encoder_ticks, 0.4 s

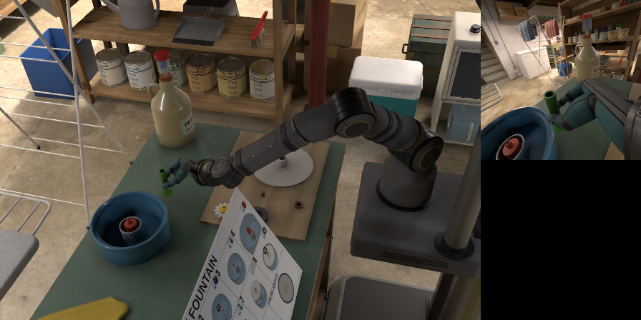R joints -44 42 -25 88 105 -29 0, 660 172 138, 74 33 -59, 40 -92 -1, 6, tips 13 25 104, 15 49 105, 5 38 52. Torso joints 522. Base. Camera 151 1020 1063, 25 -70 -67, -96 -28 -6
1543,2529,1768,3047,3239,1722,2048,6,13,25,104,15,49,105,5,38,52,522,0,0,2048

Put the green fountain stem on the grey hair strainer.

1700,2691,1942,2719,3337,1794,1751,0,17,41,99,16,34,99,5,38,52,522,0,0,2048
